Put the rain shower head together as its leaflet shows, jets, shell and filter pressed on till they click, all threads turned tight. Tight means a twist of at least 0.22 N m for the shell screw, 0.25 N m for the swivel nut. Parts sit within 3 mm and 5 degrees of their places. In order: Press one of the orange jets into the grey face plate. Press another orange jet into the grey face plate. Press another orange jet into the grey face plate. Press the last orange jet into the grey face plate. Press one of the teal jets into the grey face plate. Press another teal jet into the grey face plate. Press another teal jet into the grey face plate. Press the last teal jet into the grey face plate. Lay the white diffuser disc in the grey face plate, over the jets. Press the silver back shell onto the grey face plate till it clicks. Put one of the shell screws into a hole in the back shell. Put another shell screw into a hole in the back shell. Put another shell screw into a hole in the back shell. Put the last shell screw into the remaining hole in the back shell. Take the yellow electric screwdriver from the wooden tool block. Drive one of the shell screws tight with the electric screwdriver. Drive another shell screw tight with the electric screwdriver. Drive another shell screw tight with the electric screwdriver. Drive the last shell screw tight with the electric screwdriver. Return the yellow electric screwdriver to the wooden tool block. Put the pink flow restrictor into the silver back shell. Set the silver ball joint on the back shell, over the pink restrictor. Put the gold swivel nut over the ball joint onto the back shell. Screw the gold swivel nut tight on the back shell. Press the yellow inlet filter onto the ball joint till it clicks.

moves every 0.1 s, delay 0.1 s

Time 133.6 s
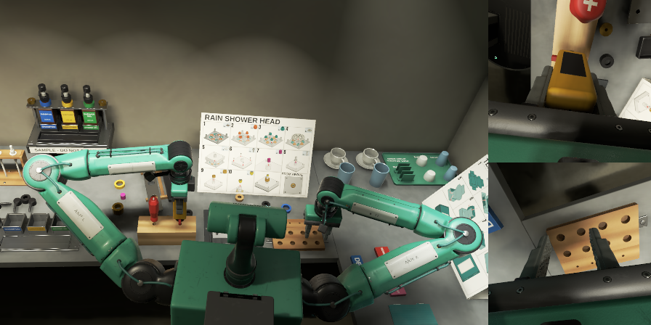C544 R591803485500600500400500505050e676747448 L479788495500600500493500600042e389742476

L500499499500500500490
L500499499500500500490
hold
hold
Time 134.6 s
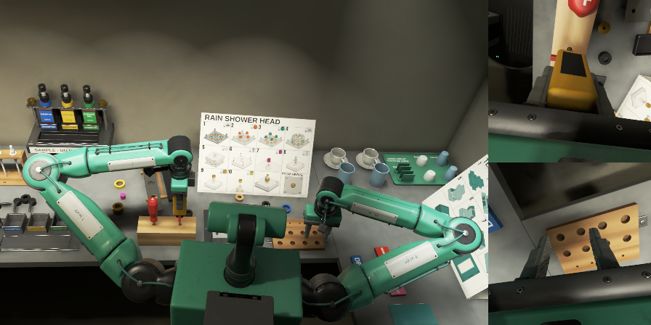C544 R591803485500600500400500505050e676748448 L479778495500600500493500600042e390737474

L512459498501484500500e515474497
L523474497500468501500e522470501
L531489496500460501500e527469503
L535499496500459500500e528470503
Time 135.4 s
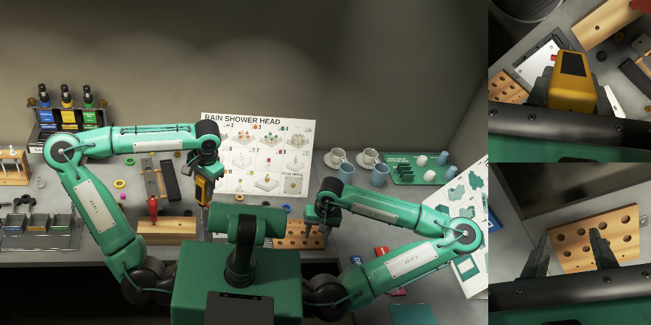C544 R591803485500600500400500505050e676748448 L501766492499600500416500554042e413712473

L523515497501465500500e526481497
L513515498500474500500e517488498
L505509498500485499500
hold
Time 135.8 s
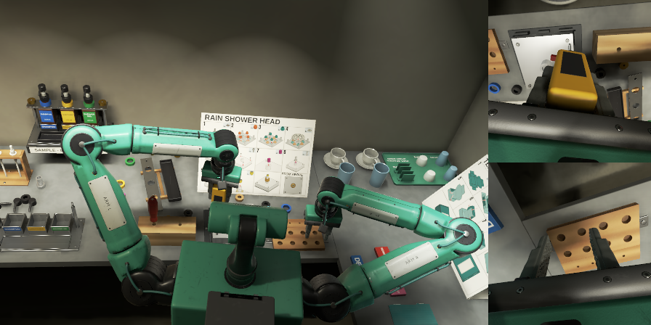C544 R591803485500600500400500505050e676747448 L510773491499600500400499510042e421706471

hold
hold
hold
hold
L499499499
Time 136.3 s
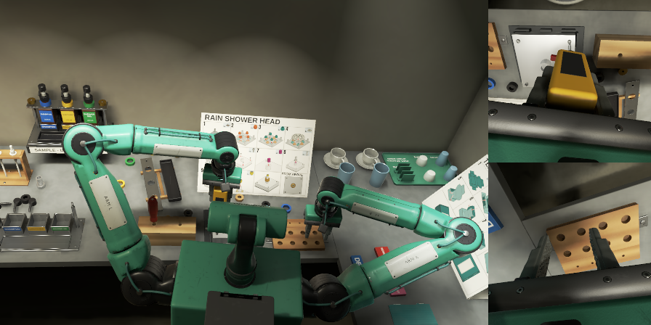C544 R591803485500600500400500505050e676747448 L510773491500600500400500508042e421706471

L498499499
hold
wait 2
L500501498
L501503498
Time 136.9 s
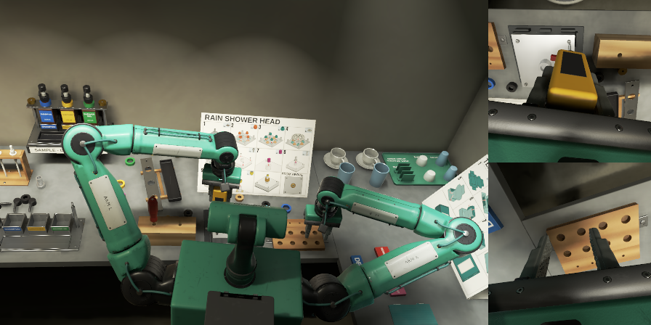C544 R591803485500600500400500505050e676747448 L510774491500600500400500508042e420706471

L501504498
L500504499
L499504499
L499504499
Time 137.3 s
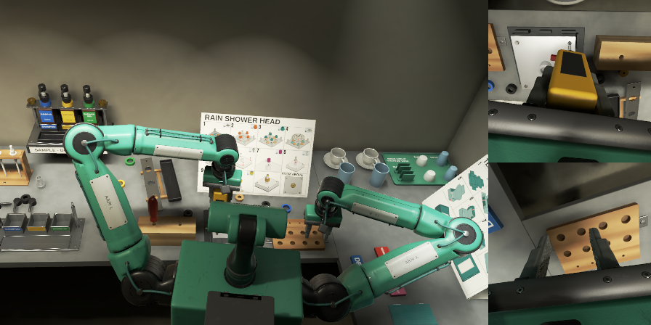C544 R591803485500600500400500505050e676747448 L511775491500600500400500508042e421706472

L499505499
L499507499
hold
hold
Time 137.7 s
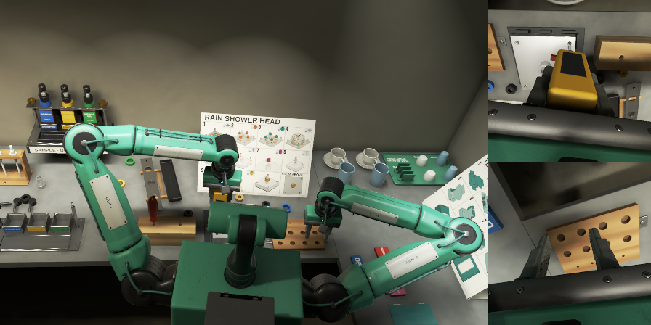C544 R591803485500600501400500505050e676747449 L511775491500600500400500508042e421706472

L499507500
hold
hold
L499507499
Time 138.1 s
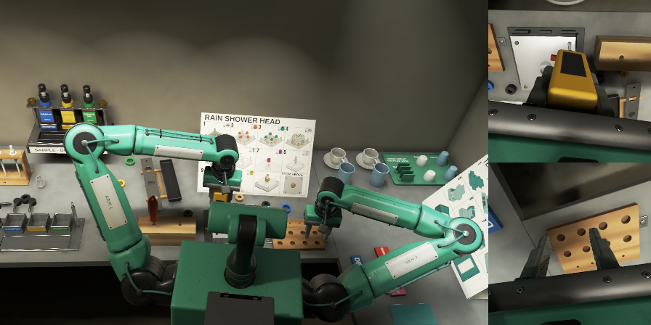C544 R591803485500600500400500505050e676747449 L511776491499600500400500508042e421707473

hold
hold
hold
hold
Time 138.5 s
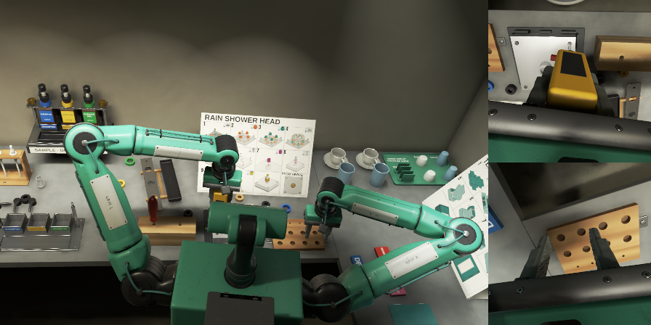C544 R591803485500600500400500505050e676747449 L511776491500600500400500508042e421707473

hold
hold
L499507499
hold
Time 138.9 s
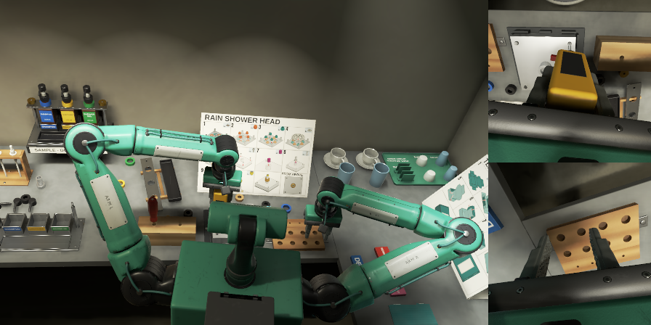C544 R591803485500600500400500505050e676747449 L511776491500600500400500508042e421707473

hold
hold
hold
hold
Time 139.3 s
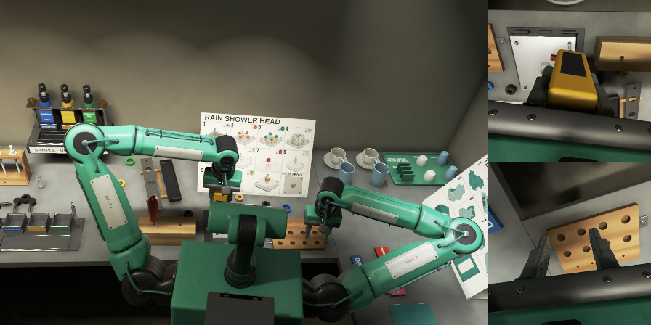C544 R591803485500600500400500505050e676747449 L511776491499600500400499508042e421707473

hold
L499506499
hold
L499506500
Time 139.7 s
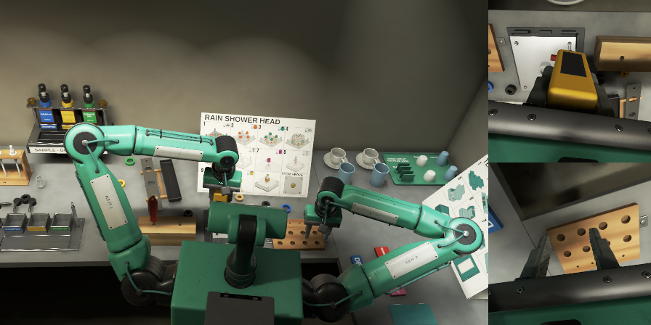C544 R591803485500600500400500505050e676747448 L511776491499600500400499508042e421707473

hold
hold
L499506499
hold
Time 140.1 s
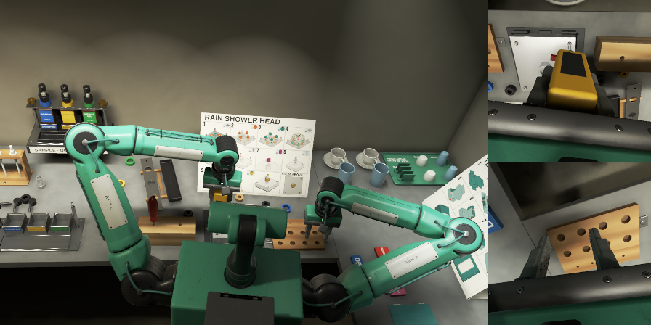C544 R591803485500600500400500505050e676747448 L511777491499600500400499507042e421707473

hold
hold
hold
hold
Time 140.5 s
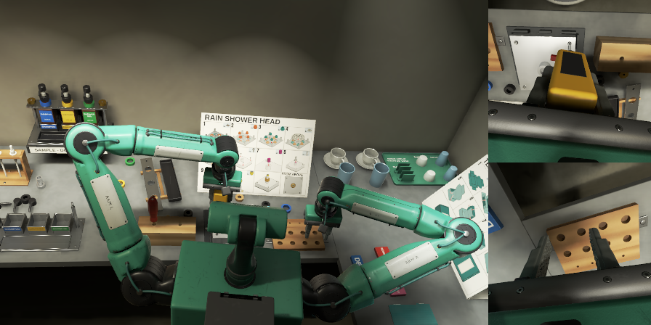C544 R591803485500600500400500505050e676747449 L511777491499600500400499506042e421707473

hold
hold
L499507499
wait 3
L499504499500497500500
L499501499500492500500e499502501
L499500499500492500500e497505504
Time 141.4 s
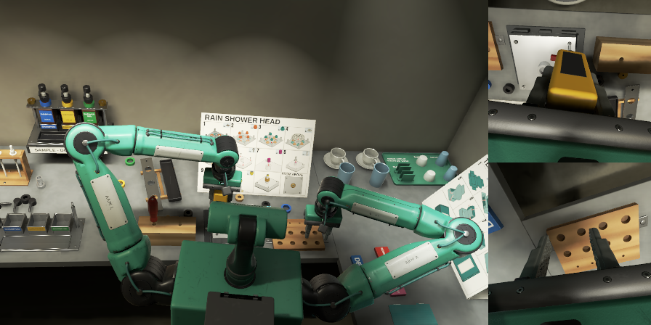C544 R591803485500600500400500505050e676748448 L511777491499600500400499502042e421707473

L499498499
L499494499e497503504
L499491499501499500500
L499493499
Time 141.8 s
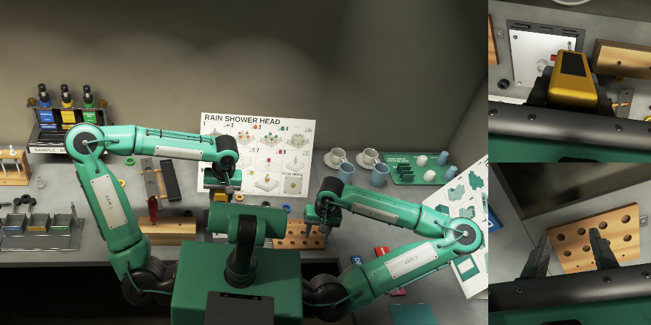C544 R591803485500600500400500505050e676748448 L511775491499600500400499496042e421708474

hold
hold
L499498499
L501496499
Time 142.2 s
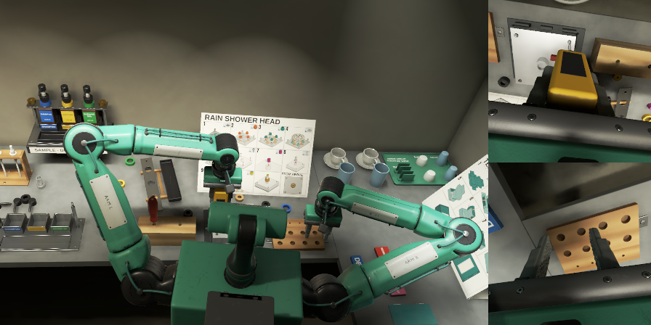C544 R591803485500600500400500505050e676748448 L510774491499600500400499496042e421708473

L509487500500502499500
L520478501500503499500
L534480503500504500500e533489510
L545489505500505500500e545489514
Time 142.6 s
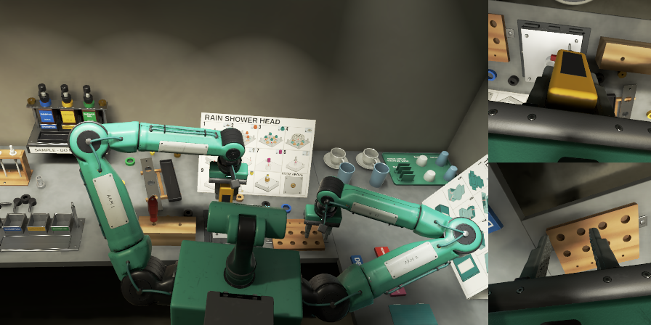C544 R591803485500600500400500505050e676747448 L519768492500600500400500500042e428705475

L550499506500505500500e549493518
L548505505500505500500e547497518
L535511503500504499500e535501515
L520515501500503499500
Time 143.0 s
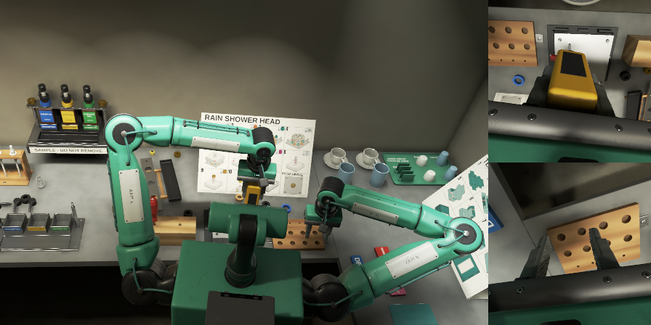C544 R591803485500600500400499505050e676747448 L539770493499600500400499507042e448703481

L507511500
L501504499
hold
hold
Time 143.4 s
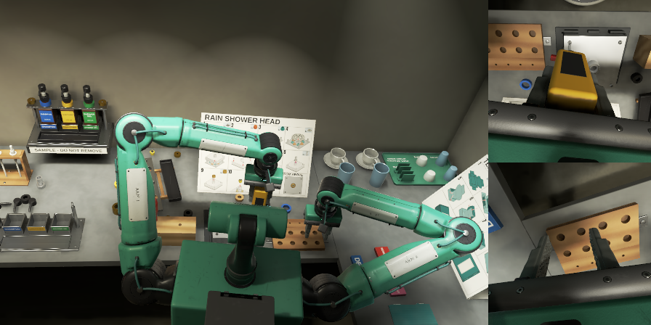C544 R591803485500600500400500505050e676747448 L541773494500600500400500508042e450704483

L499501499
R499499499 L499503499
L499504499
L499504499
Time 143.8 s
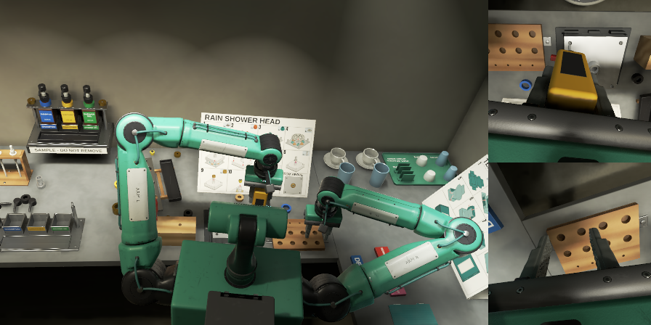C544 R591803485500600500400500505050e676747448 L541775494500600500400500508042e450704483

L499504499
L499504499
L499505499
L499507499
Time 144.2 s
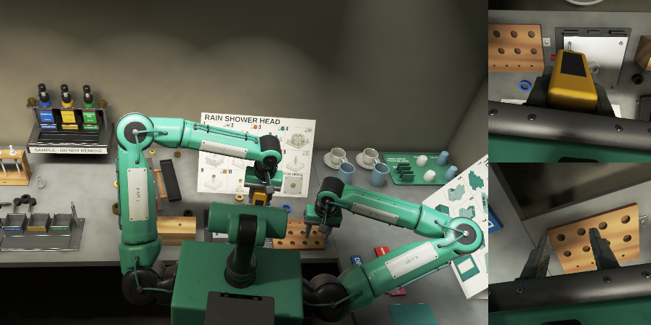C544 R591803485500600501400500505050e676747448 L541775494499600500400499508042e450704484

hold
hold
hold
L499507499
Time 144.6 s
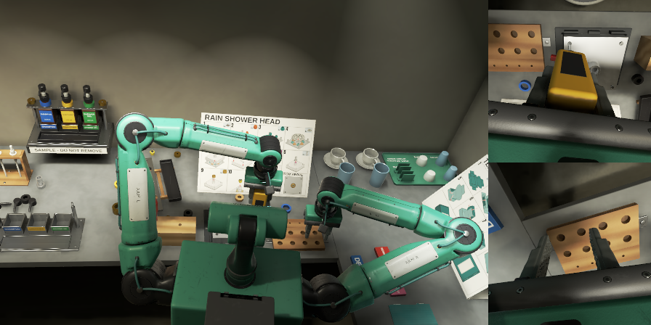C544 R591803485500600500400500505050e676747449 L541775494499600500400500508042e450704484

hold
hold
hold
L499507499
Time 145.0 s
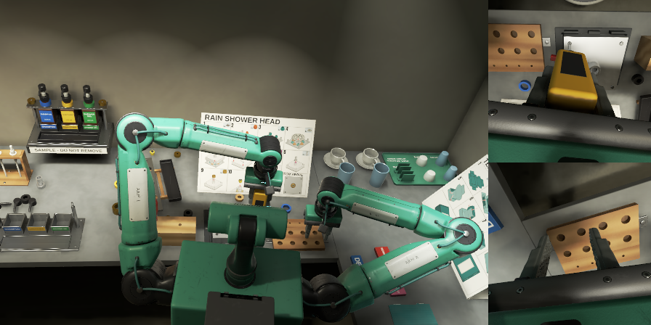C544 R591803485500600500400500505050e676747449 L541776494499600500400499508042e451704484

hold
hold
hold
hold
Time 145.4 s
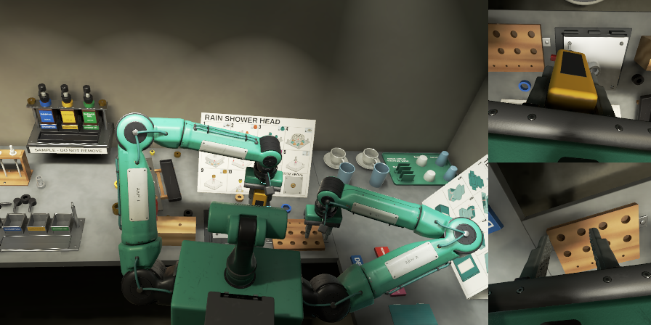C544 R591803485500600500400500505050e676747449 L541776494499600500400499508042e451704484

hold
L499507499
hold
hold
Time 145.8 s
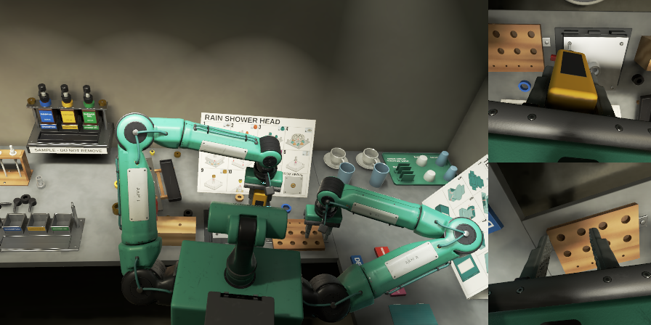C544 R591803485500600500400500505050e676747449 L541776494499600500400499508042e451704484

hold
hold
hold
hold
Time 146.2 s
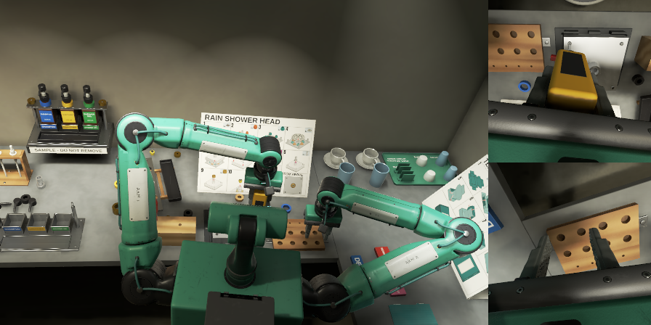C544 R591803485500600500400500505050e676747449 L541776494499600500400499508042e451704484

L499506499
hold
hold
hold
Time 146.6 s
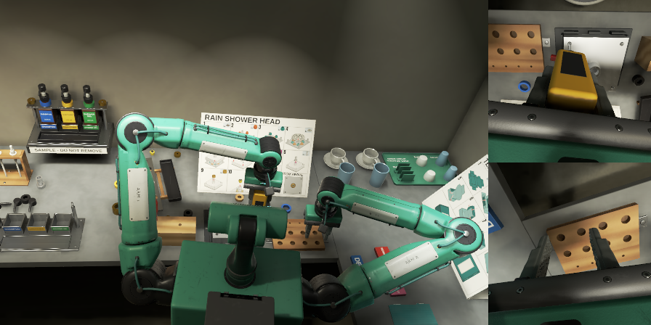C544 R591803485500600500400500505050e676747449 L541777494499600500400500507042e451704484

hold
L499506499
hold
hold
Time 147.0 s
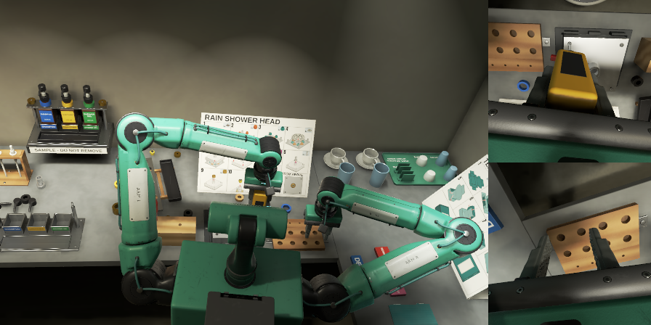C544 R591803485500600500400500505050e676747449 L541777494500600500400500506042e451704484

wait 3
L499503499500497499500
L499500499500492500500
L500499499500492500500e503495494
L500497499501495500500
